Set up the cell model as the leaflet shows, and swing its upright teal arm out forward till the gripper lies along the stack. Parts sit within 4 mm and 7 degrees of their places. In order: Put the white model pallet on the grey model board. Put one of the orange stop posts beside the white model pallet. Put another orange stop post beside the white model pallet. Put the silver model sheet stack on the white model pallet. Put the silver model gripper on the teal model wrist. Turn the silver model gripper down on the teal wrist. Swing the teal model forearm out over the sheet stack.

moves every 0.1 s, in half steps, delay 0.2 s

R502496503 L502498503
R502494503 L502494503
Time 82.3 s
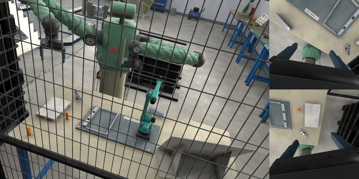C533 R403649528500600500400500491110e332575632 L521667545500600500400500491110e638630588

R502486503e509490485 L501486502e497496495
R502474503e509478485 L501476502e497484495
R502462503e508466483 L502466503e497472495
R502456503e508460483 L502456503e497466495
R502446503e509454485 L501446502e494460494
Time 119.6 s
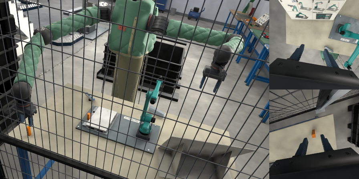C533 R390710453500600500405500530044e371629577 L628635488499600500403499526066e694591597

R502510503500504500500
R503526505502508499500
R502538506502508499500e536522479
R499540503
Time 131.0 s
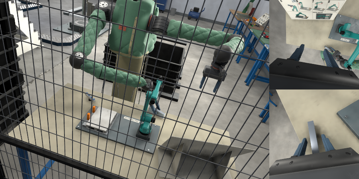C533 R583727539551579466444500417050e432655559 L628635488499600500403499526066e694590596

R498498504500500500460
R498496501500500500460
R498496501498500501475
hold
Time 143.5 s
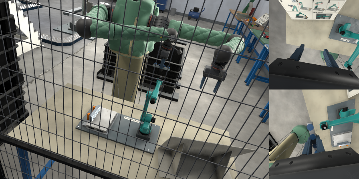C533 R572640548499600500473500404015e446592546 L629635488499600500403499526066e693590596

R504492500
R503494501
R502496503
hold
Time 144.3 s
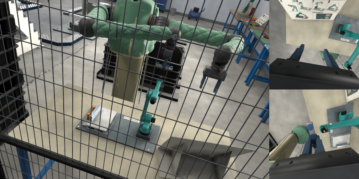C533 R574639547499600500474500403015e448592546 L628635488499600500403499526066e694590596

R484514456502498499500
R485516458
R489514472
R494512487
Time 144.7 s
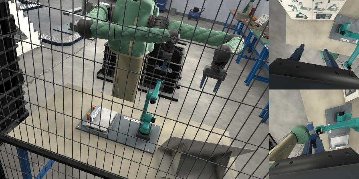C533 R572642539500600501475501403015e446594546 L628635488499600500403499526066e693590596

R497512495
R498512501
R499512503
R498510504
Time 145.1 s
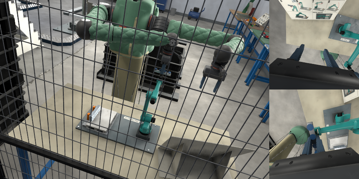C533 R571645537500600501475500403015e445596546 L629635488499600500403499526066e694591597

R497506502
hold
hold
R499498503
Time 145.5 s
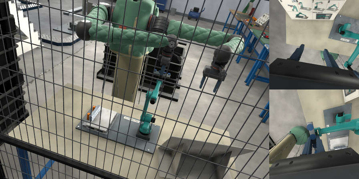C533 R571647537500600500475500403015e445597546 L628635488499600500403499526066e694590596

R499500503
R498504501
R498512501
R497516499
R497520499
hold
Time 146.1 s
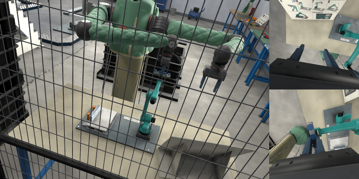C533 R571647537500600501475501403015e445598546 L628634488499600499403499526066e693590596

hold
R498504497
R497494499e512494500
R497492499 Le497488495
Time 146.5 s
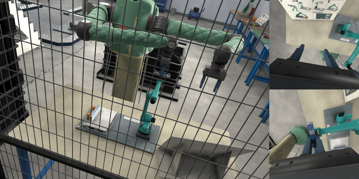C533 R571648537500600501475501403015e445598546 L628634488499600499403499526066e693590596

hold
hold
hold
hold
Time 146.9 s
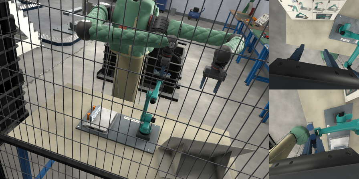C533 R571647537500600501475501403015e445597546 L628635487499600500403499526066e693589596

hold
R498496504
hold
hold
hold
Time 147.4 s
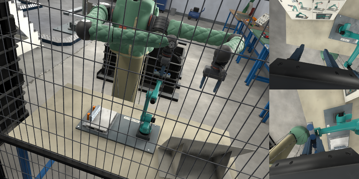C533 R571647537500600501475501403015e445597546 L628635487499600500403499526066e693589596

R499496503500500500525
hold
hold
hold
R498498504
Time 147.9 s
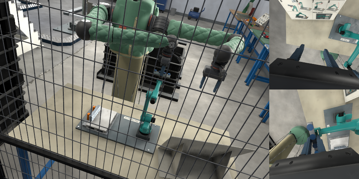C533 R571647537500600501475501403040e445597546 L628634488499600500403499526066e694589597

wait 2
R503498515499500498500
R507498533498500497500
R511500547496500493500
R513502553496500491500
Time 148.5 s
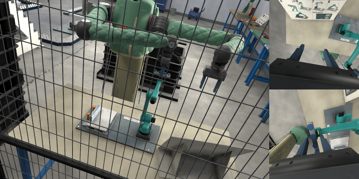C533 R572648539500600500475501403040e445597546 L628635488499600500403499526066e694589597

R512508552497500488500
R511516550496500486500
R509526544492500488500
R508532535486500493500
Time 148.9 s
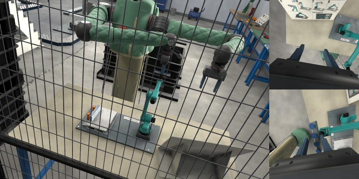C533 R575649548508600497475499403040e444601546 L628635488499600500403499526066e694589597

R506540527480500499500
R504544521478500502500e521498499
R500546512479500504500e521494499
R498548504477500505500
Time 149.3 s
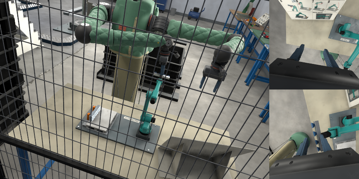C533 R576657554511598486475489404040e446602546 L628634488499600500403499526066e694589597

R497546495479500504500
R496538491482500505500
R494532487483500504500
R493526485486500504500
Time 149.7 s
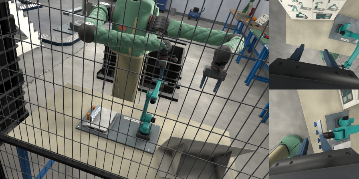C533 R576667554508595471476474407040e449600546 L628635488499600500403499526066e693589596

R493520485488500503500
R493516485488500503500
R494512490
hold
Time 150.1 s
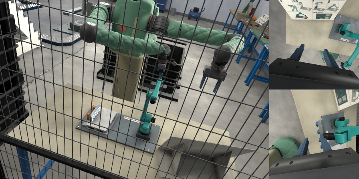C533 R575672551505592462477464410040e451599546 L628635488499600500403499526066e693589596

hold
R499500498500500500500
R498498501500500500526
R504490517500502500500
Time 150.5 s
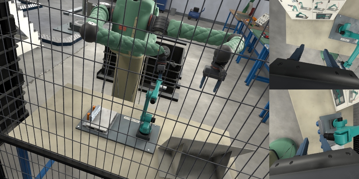C533 R575673550505591459477461411039e451599546 L628634488499600500403499526066e693589596

R508478535501506497500
R506466527500516496500
R501464521503526493500
R498470511503534491500
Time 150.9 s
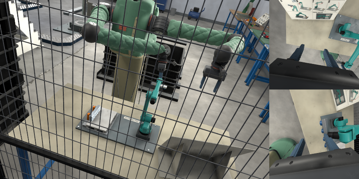C533 R576670554504591459472462412066e454599546 L628635487499600500403499526066e693589596

R497472507503536491500e512508500
R496472505503538491500
R498470504503538491500
R498472504505538490500
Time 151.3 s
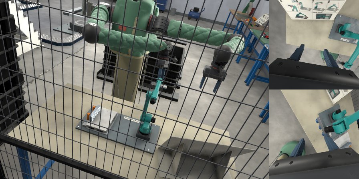C533 R576665556500592461448467421066e455600546 L628635488499600500403499526066e693590596

R498472504503536491500
R498472504503536491500
R498472504502536489500
R498472504502536489500
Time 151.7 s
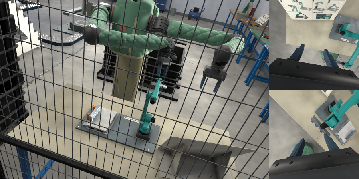C533 R576659556497593465427473437066e455603546 L628635488499600500403499526066e693590596

R498472504503536491500e504492500
R498474501503536491500e508466497
R497476495503538491500e503468498
R492484484503536491500e497498499
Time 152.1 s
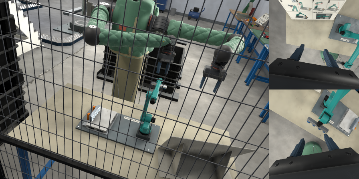C533 R576654556495595468411481458066e456600546 L628634488499600500403499526066e693589596

R491484470505536490500e490512499
R487492461505536490500e486522500
R486492452503538491500
R486494449503536491500
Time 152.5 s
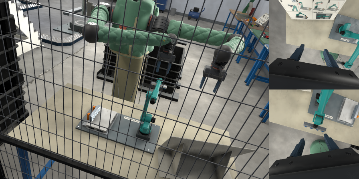C533 R574652550494596473402489482066e453600546 L628635488499600500403499526066e693590596

R488494451502536489500
R489494453502536489500
R488496451503536491500
R487496458503530493500
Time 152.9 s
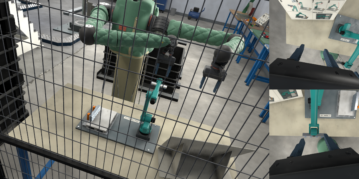C533 R572651539494597477400496509066e449604546 L628635488499600500403499526066e694590596

R491496470501522494500
R495496484500512496500
hold
hold
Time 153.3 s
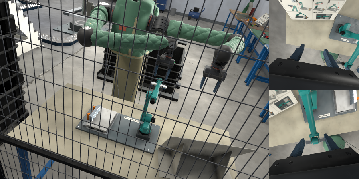C533 R570651532494598480403500525066e447607546 L628635488499600500403499526066e694590597

hold
hold
hold
R498512501503500498500
R498530501508500497500
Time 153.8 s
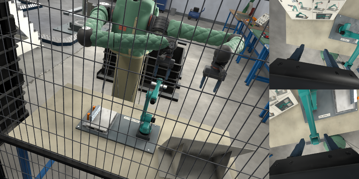C533 R570651532494598479403500525066e447607546 L628635488499600500403499526066e694590596

R497542502
R497540502
R498526504
R499510503
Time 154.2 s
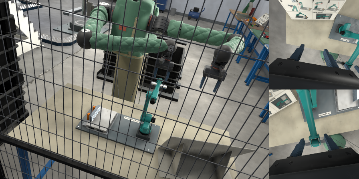C533 R570657531496598483403500525066e446613547 L628635488499600500403499526066e693589596

Re512498500
R499496503500500500460
R497494502500500500460
R497496502500500500460
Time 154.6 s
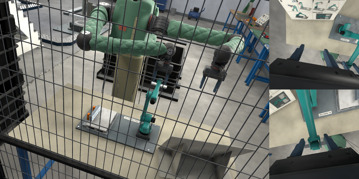C533 R570660531495598483403500525066e446612547 L628634488499600500403499526066e694589597

R498496501500500500460
R499498503500500500460
R499498503500500500490
R499498503500500500490
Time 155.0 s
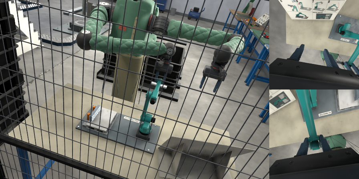C533 R570660531495598483403500525038e446613547 L628635488499600500403499526066e694589596

R499498503500500500490
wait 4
R499482503508500497500
R498466501518500495500
R497448499530500491500
R497438495534500490500e503506501
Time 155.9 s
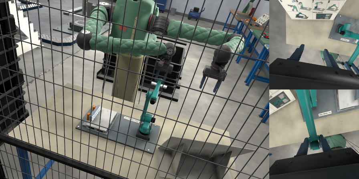C533 R570659531496599487403500525038e446613547 L628635488499600500403499526066e694589596

R495434492536500489500e501474497
R488436489534496490500e496470498
R470448493526486493500e486484500
R451462498517474496500e474472500
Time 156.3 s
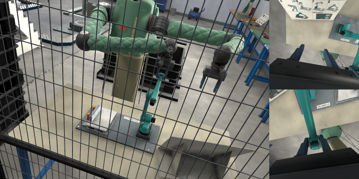C533 R569648530503599513403499525038e444611547 L628635488499600500403499526066e694589597

R439476501506466498500e467458500
R433486503502462499500e463470502
R432492501497462499500e462470503
R431494497497462499500e457456504
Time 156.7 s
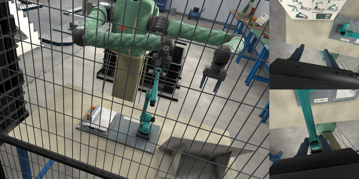C533 R560642530501597525400500506038e436605547 L628634488499600500403499526066e694589597

R431494492498462501500e461460506
R432492487500462500500e464474507
R433494481500462500500e465458508
R435494477500462500500e468454509
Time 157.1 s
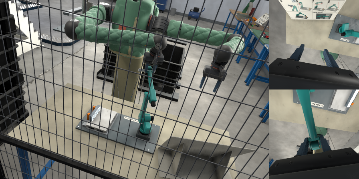C533 R546642529495597524403500477038e425598549 L628634488499600500403499526066e694589597

R438494473498464501500e474476507
R440494470498464501500e477472508
R442494466500464500500e484454508
R445494462500464500500e485468507
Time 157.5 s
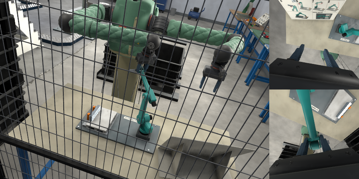C533 R533642524488597521413500450038e417590551 L628634488499600500403499526066e694590597

R450494459498464501500e491490504
R452494455498464501500e494502502
R455494453500464500500e500500500
R458494449500464500500
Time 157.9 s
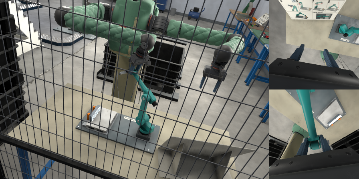C533 R522642515483597517431500428038e413585553 L628635488499600500403499526066e694590597

R464494447499464498500
R465496446499464498500
R462502448497466495500
R453512456496470491500
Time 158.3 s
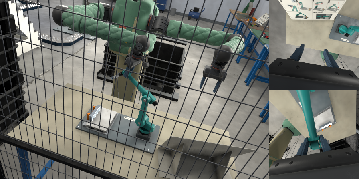C533 R514642504479597511454500411038e410584554 L628635488499600500403499526066e694590597

R437530476493478481500e438538518
R424546497491486475500e414558529
R419554511492494472500e403586538
R422558519493498471500
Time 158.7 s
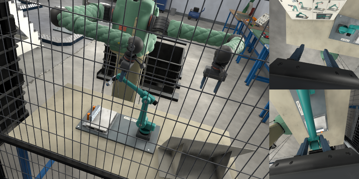C533 R505647496488599503472500404038e397591558 L629635487499600500403499526066e694590597

R429562522493500471500
R436562519494498473500
R441568519495500470500
R444572517495500470500e435580558
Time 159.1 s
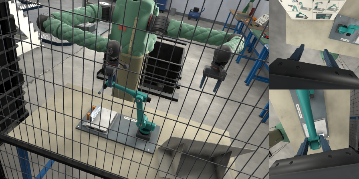C533 R493660498512599496474499403038e376609570 L628634488499600500403499526066e694589597

R449576516493500471500e440582562
R452578514493500471500e451580560
R461568513494500475500
R467556512497500481500
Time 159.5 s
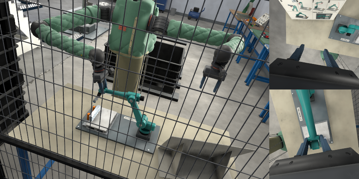C533 R484675501535593490474500403038e362626584 L628635488499600500403499526066e694590597

R475542509499500487500
R477534508499500491500
R479530509499500491500
R481530507499500491500
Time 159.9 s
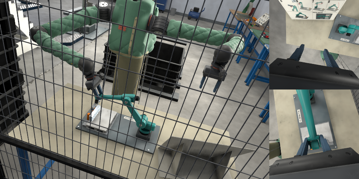C533 R481686501549586487475500403038e357636592 L629635488499600500403499526066e694590597

R481532507499500491500
R481528507500500493500
R483518506
R483508506
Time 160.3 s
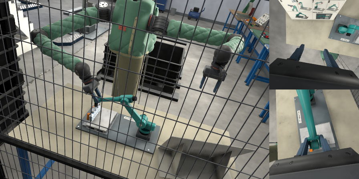C533 R480692502556581485475499403038e355643597 L628635488499600500403499526066e694590597

hold
hold
R482502505501500502500
R479502504500500500500
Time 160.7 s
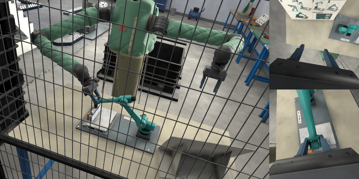C533 R480694502558580484475499403038e355644598 L629635488499600500403499526066e694590597

R479506504
R480508506
R482506505
R484502505
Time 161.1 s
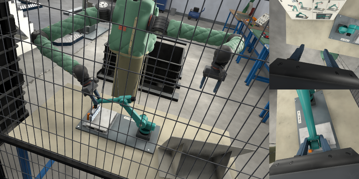C533 R479695501559579484475499403038e355645599 L629635488499600500403499526066e694590597

R491500504
R497498502e511492484
R497496502
hold
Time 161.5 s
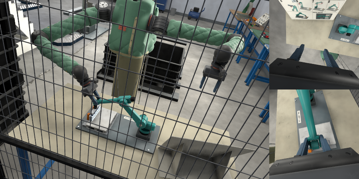C533 R479695501559579484475499403038e355644598 L628635488499600500403499526066e694590597

hold
hold
R499496503500500500500
hold
